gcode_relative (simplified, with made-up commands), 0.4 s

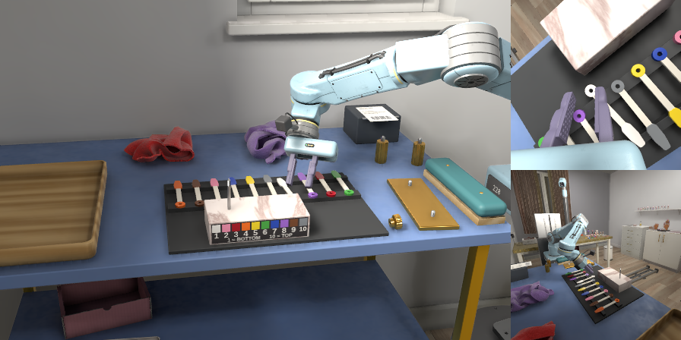R 708 44 62, 31 58 -75, 89 -47 0, 28. Camera 960 1059 547, -16 -90 -41, -99 17 1

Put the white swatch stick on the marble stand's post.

G91 G1 X3.7 Y6.4 Z-13.7 A0.0 B0.0 C0.3 S27.9
